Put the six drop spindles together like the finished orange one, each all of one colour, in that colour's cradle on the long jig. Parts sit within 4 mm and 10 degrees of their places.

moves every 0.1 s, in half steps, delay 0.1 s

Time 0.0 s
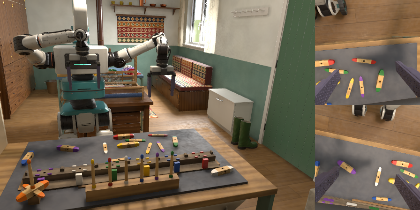C519 R410588548500600500594500533128e336535549 L509604583500600500594500533128e504528657

hold
B500500502
B500500508
B500500516
B500500524
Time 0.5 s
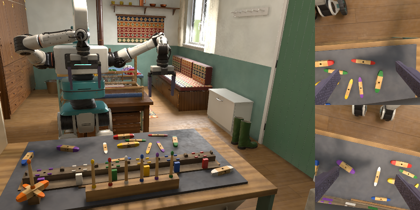C519 R411588548500600500594500535128e337535549 L510604585500600500594500535128e504528659

R502500501 L502500501 B500500532
B500500540
R502500501 L500500503 B501500546
B501500553
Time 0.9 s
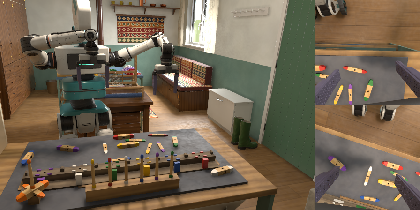C519 R424588554500600500589500546128e351535545 L518604603500600500589500546128e502528676

B500500559
L502500501 B500500564
B501500568
R502500501 B501500573
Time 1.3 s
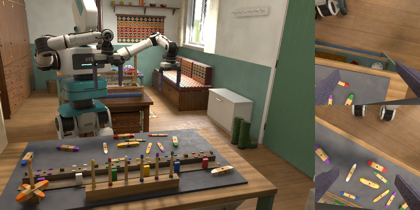C519 R440588563500600500580500560128e366535543 L524604627500600500580500560128e498528694

B500500576
B500500579
L499500502 B501500581
B501500581
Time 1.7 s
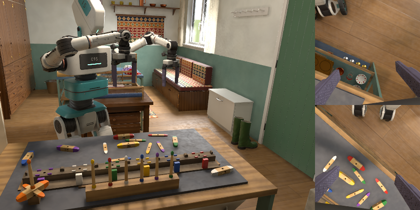C519 R459588581500600500563500577128e392535544 L526604663500600500563500577128e485529721

B501500581
B500500581
B500500580
B501500577
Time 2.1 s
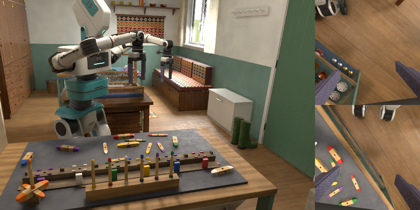C519 R474588604500600500542500591128e418535552 L518604700500600500542500591128e464529746

B501500574
B501500571
B500500567
B500500561
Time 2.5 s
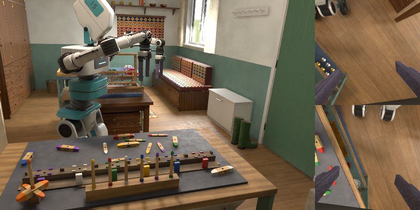C519 R482588628500600500521500598128e440535564 L504604731500600500521500598128e440529764

B500500555
B501500549
R501500498 L501500498 B501500543
B500500535
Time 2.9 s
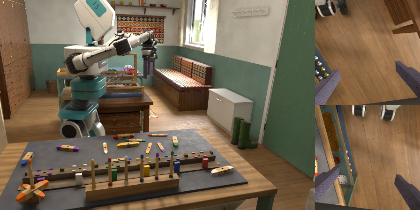C519 R485588646500600500505500600128e455535577 L489604751500600500504500600128e420529774

R500500497 B500500528
B500500520
L501500498 B500500512
R501500498 L503500497 B501500504
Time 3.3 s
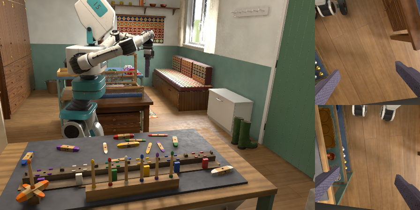C519 R485588654500600500497500600128e461535584 L481604760500600500497500600128e409529777

B507500501
B518500502
B530500505
B541500506
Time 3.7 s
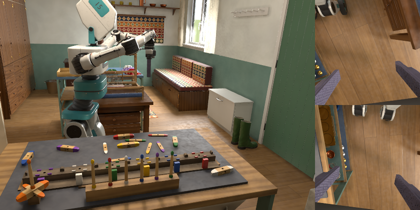C519 R490587655501600500496500600128e465535585 L485604760500600500496500600128e411528778

B550501507
B557501508
B561501509
B563500509
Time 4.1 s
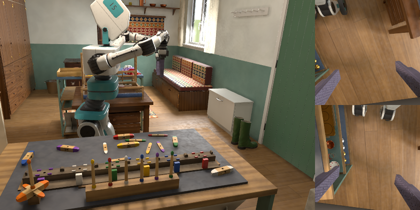C519 R513587659500600500494500600128e488535588 L506604764500600500493500600128e430528779

B564500509
B562500509
B557501508
B550501507
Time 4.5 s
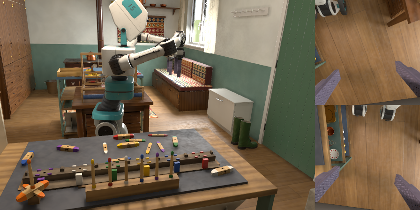C519 R541588664500600500491500600128e517535592 L531604769500600500491500600128e454528782

B542500506
L497498500 B532500505
B521500503
B510500501
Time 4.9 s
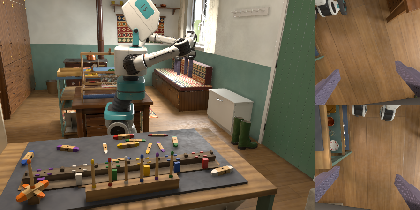C519 R558588668500600500489500599128e540535596 L547604773500600500489500599128e472528785

hold
hold
hold
hold
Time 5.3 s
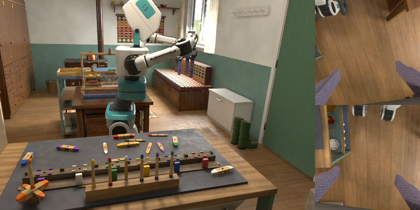C519 R558588668500600500489500599128e540535596 L546604773500600500489500599128e473528785

hold
hold
R501504483500500500460
R505512463497498500460
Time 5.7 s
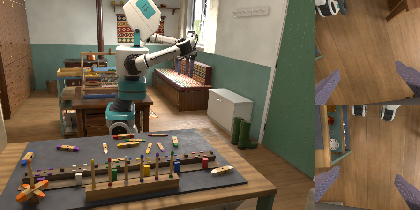C519 R558588666500600500489500599128e540535595 L547604773500600500489500599128e473528785

R510522432496496499460
R511530405496494499500
R514534387494494501460e489520407
R516536378492494501460e480520405
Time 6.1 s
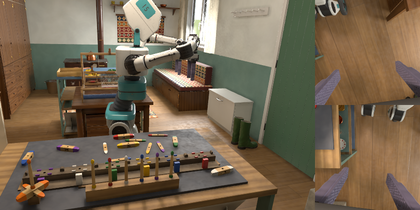C519 R561593651501600497486503599078e540538584 L547604773500600500489500599128e473528785

R516536378491494498471e475524409
R516538378491494498500e469526412
R516536378492494501500e464526418
R516536378492494501500e459526421
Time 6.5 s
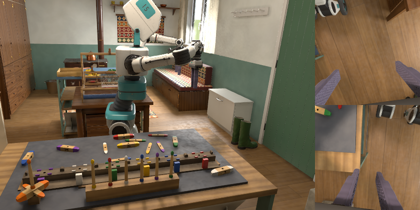C519 R564601623502600492481509598039e534544563 L547604773500600500489500599128e473528785

R516536378491494498500e454528425
R516538378491494498500e448528428
R516538378491494498500e448524438
R516536378491494498500
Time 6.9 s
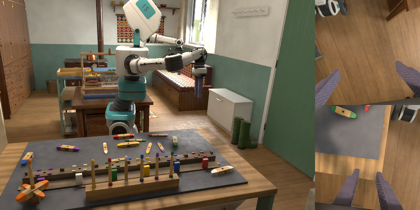C519 R567609596503599486477514596039e524550546 L547604773500600500489500599128e473528785

R516536378491494498500
R516536378491494498500
R516536378493494496500
R516538378493494496500
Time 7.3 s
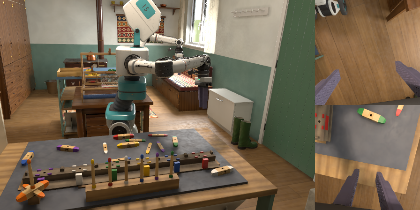C519 R571618569506598481472520594039e512555534 L547604773500600500489500599128e473528785

R516536378491494498500
R516536378491494498500e458510478
R518536379493492496500e463506482
R518536379493492496500
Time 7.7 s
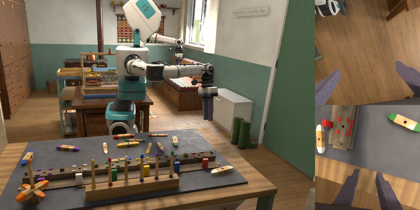C519 R574626542508597476468525592039e501559528 L547604773500600500489500599128e473528785

R516536378493494496500
R516538378493494496500
R518538379493494496500
R518536379491494495500
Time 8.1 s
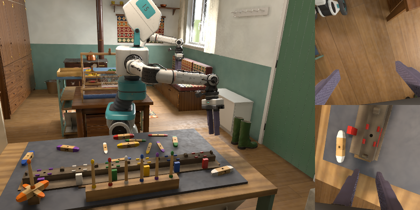C519 R578635512511595472464530588039e496562526 L547604773500600500489500599128e473528785

R518536379491494495500
R518538382494494495500
R518540398494494495500e528508510
R516542419494494495500
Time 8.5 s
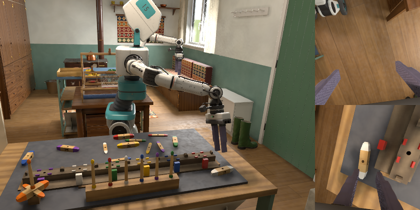C519 R580643489514594468461535585039e498564527 L547604773500600500489500599128e473528785

R513538453
R507536482
R507522498498500499500
hold
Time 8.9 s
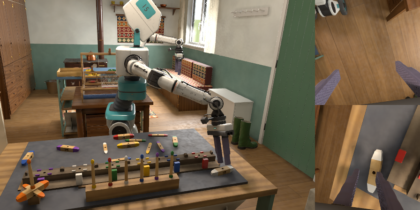C519 R581651479516593466460537584039e504567529 L547604773500600500489500599128e473528785

hold
hold
R499508504
R498520506500502500500
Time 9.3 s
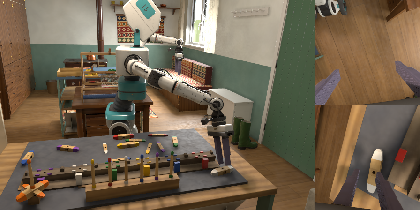C519 R582652480516593466460538583039e504568530 L547604773500600500489500599128e473528785

R495530506
R496536505501502498500
R497530503
R499520502
